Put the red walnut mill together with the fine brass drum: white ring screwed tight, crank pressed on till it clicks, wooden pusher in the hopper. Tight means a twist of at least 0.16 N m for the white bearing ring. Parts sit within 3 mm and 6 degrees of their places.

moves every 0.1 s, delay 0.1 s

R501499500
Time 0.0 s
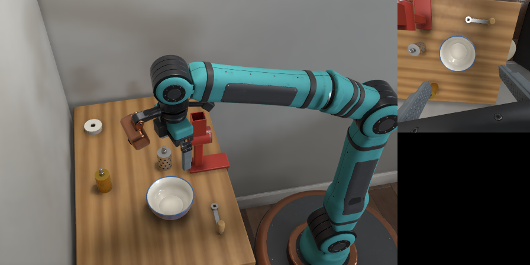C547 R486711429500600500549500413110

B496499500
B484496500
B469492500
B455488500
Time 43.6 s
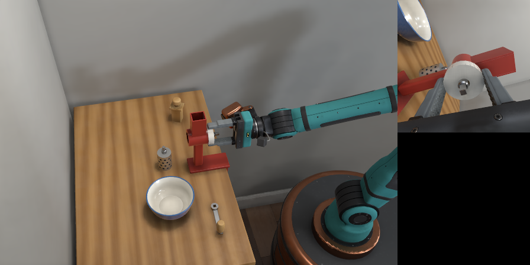C547 R507744474402500480497401514059

hold
hold
hold
hold
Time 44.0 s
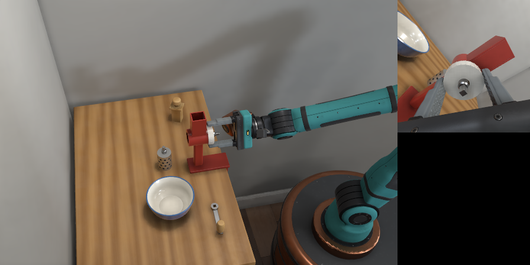C547 R507744474402500480493407537059

hold
R501499500498500499515
hold
hold
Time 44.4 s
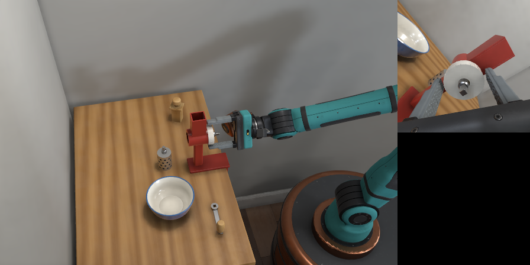C547 R507744474402500480492408538074

R501499500499500500500
hold
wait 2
R508499502
R515498503501500500500
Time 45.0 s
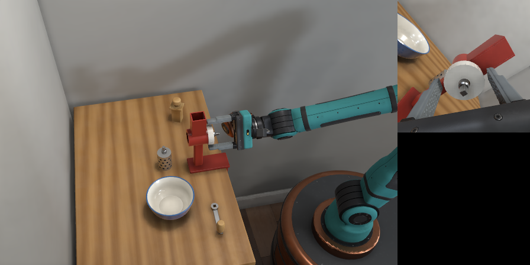C547 R507744474402500480492408539074

R528498503506501500500
R537497500514503499500
R538499493525504496500
R533502485535503493466
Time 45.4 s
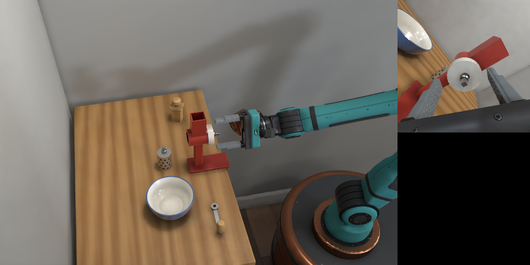C547 R515744474402502482492406532074

R520508477539501489500
R509512472540498487500
R499516468539495485500
R494519465538492484500
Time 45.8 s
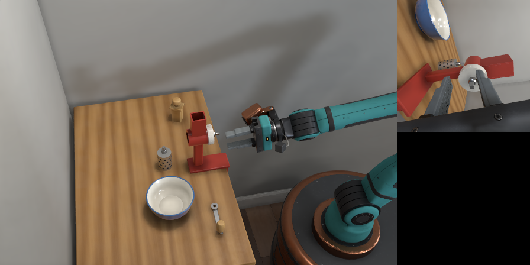C547 R521746468403519487482402494040

R490522462537489483500
R489525459538485482500
R489527457538482480500
R491527458539479479500
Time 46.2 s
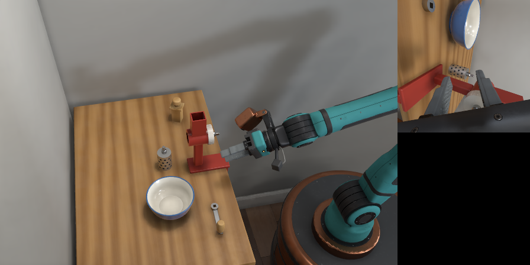C547 R518753457409540489469417454040

R493526460538477479500
R495524464537475479500
R498521468536473479500
R500516472534470479500
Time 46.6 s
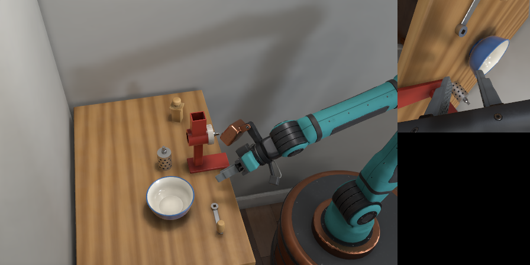C547 R516761445423563490469450419040

R501511474532467480500
R500505475529465482500
R500501476525465485500
R499497479519470488500
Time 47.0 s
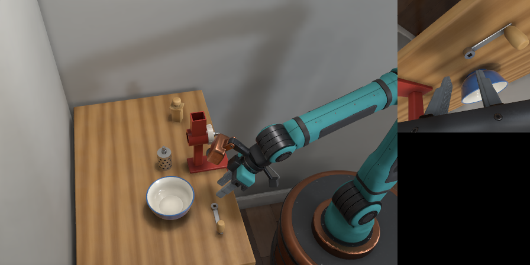C547 R516765437441580492493486401040

R500496484513477492500
R500497491507486495500
hold
hold
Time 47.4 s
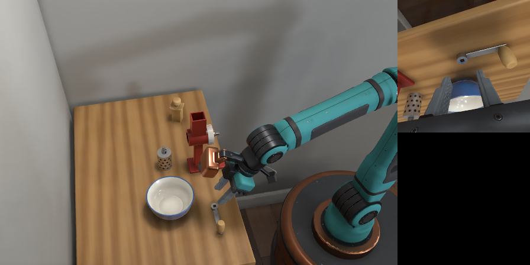C547 R515764432451587491517500401040

hold
hold
R498506500
R496514500
R493525499
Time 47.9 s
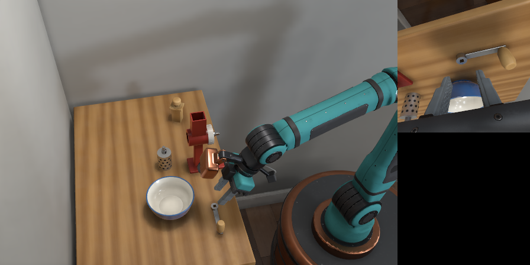C547 R515765432451587491518500402040

R491532499
R492530499
R494523499
R497514500
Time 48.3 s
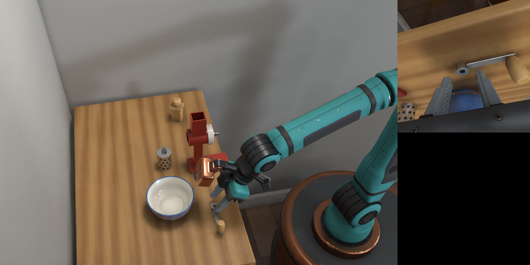C547 R512774432451587491518500402040

hold
hold
R501500500500500501469
R501499500
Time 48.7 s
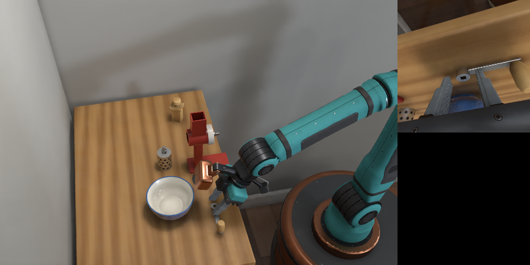C547 R512777432451587491518500402040

hold
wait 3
R501494501500499500500
R501488501501498502500
R501480504503496506500
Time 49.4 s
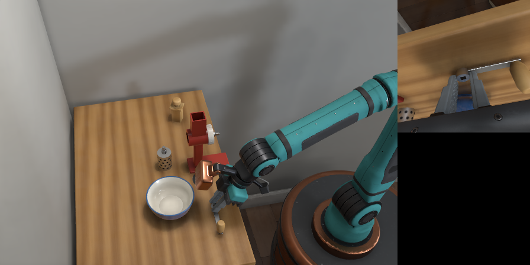C547 R512777432451586491518500402020

R500474507505492513500
R500471512508488521500
R500470516511483528500
R501472520514480532500
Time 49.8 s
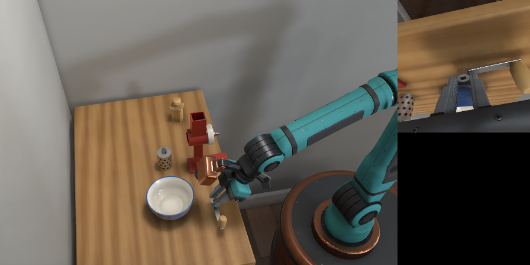C547 R511769434440580491526509404020

R502473523515479534500
R504476526517479535500
R505478528518479535500
R508479530520479535500
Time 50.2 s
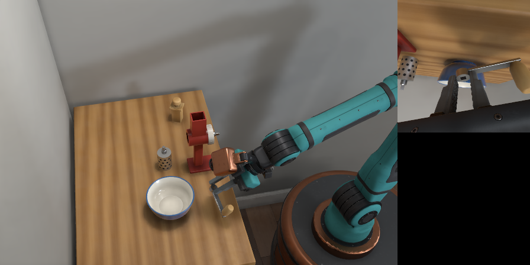C547 R511762440421560488537531413020

R512480531521478534500
R516480533523478534500
R520481534524478534500
R522482536525479533500
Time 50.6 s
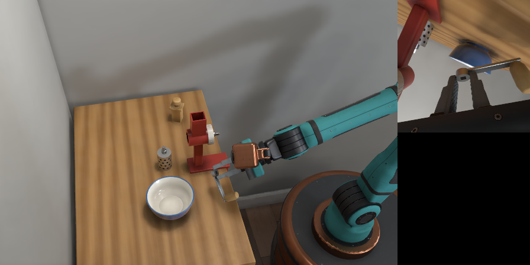C547 R514756449408532478538562432020

R524482536526479532500
R523483534526480529500
R522484533525479526500
R519484533525479524500
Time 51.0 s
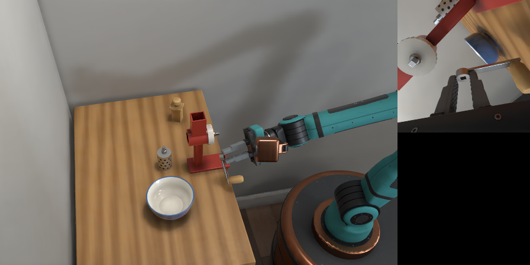C547 R521750461409506460522590464020

R515484535524479521500
R512485536522480518500
R508487533517482514500
R505490527512486510500
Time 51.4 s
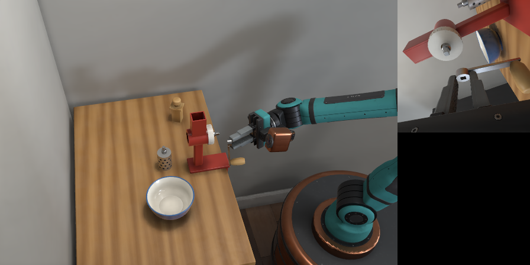C547 R525747470418500443508599488020

R502493518507491506500
R501495510
hold
hold
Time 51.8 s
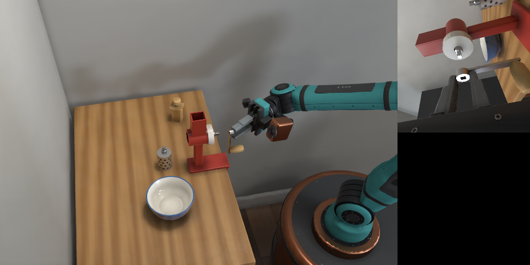C547 R527744477425500433500600500020

hold
hold
hold
R495499499
R489499498
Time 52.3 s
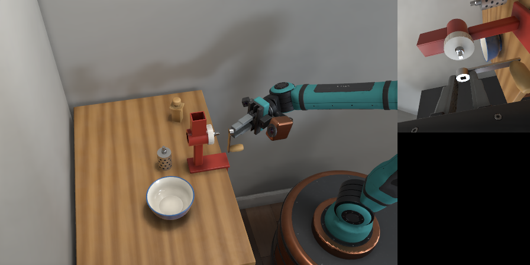C547 R526744477425500433500600500020

R482499497500501499500
R479499497
R482498497
R486498498
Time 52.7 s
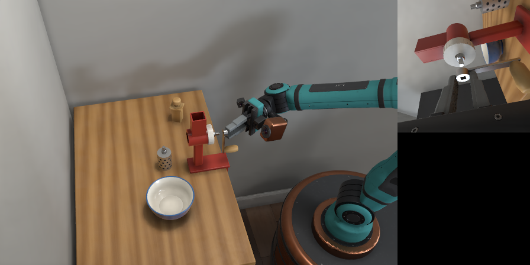C547 R521744476425500434501600500020

R489499499499500500500
R490499498
R490499498
R490499498
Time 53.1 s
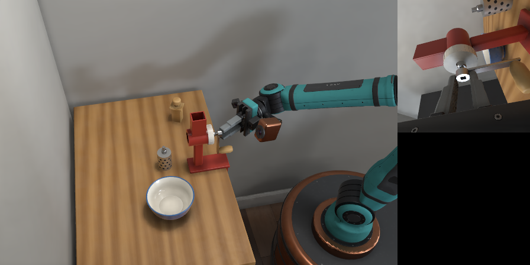C547 R517744475425500434501600499020

R490499498
R491499498
R491499498
hold
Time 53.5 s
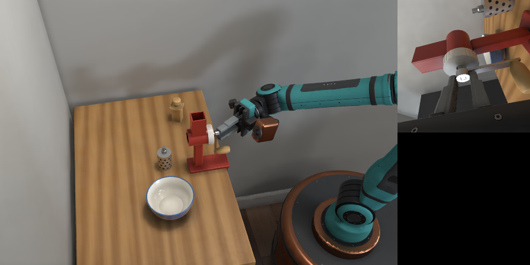C547 R515744475426500433501600499020

R496498499
R499498500
R502498501
R505498501
hold
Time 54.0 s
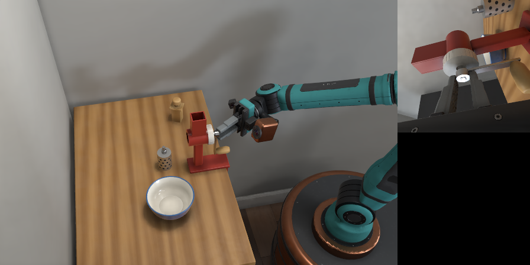C547 R515744475425500433501600499020

hold
hold
R501499500
R499499500500500501520
hold
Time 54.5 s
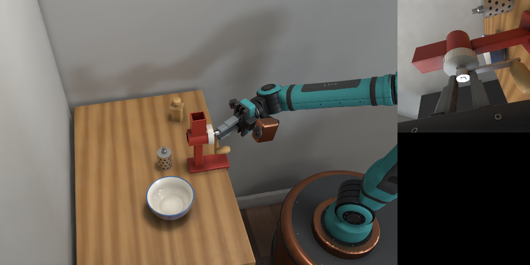C547 R516744475425500434501600499020

hold
R500499500500500500500
R500499500
hold
hold
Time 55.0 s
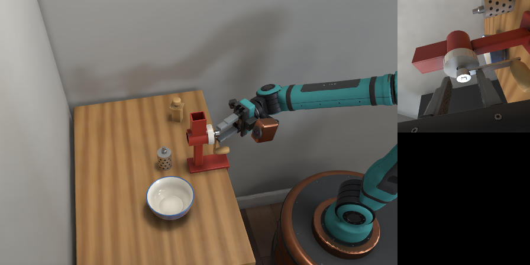C547 R515744475425500434501600499040

R503499504500501500500
R506499510499503499500
R506500520496510498500
R504500529492518496500
R497502536488526494500
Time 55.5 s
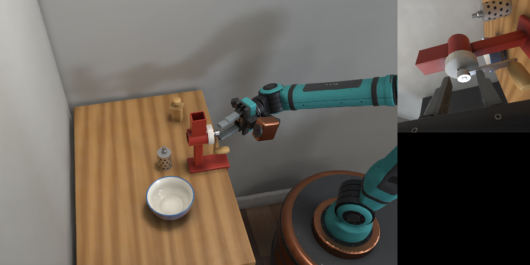C547 R516745479420500440502600496040

R490503541484531491515
R482505544481534488500
R476506545479535486500
R473508544477535484500
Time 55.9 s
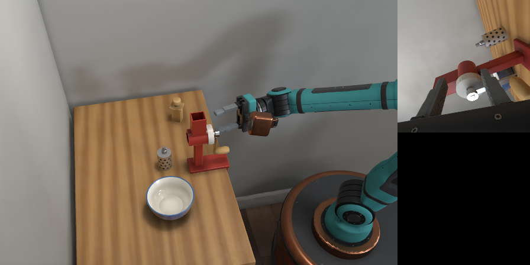C547 R513746490407500464508598480055

R471509543475535483500
R470509541474534482500
R471509538473533481500
R473509534472532480500
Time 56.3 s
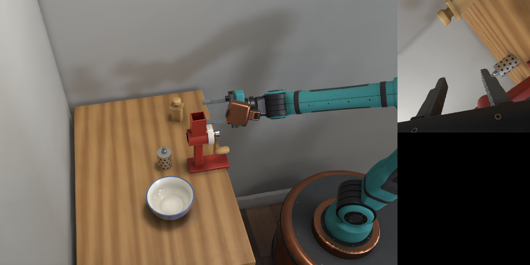C547 R503748503401512497512587452055

R476508530471531479500
R479506526470530479500
R482504523469529478500
R485501522468528478500
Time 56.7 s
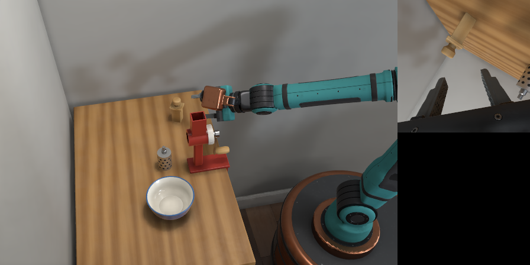C547 R495751512409536521509566425055

R488499519467527478500
R489496516467526479500
R490494515467525479500
R490492515467524480500
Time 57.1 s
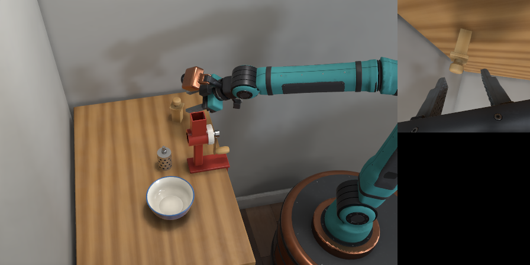C547 R491751518428563527496536407055

R490491514468522481500
R491491512473517484500
R493492509480512488500
R496494506488507493500
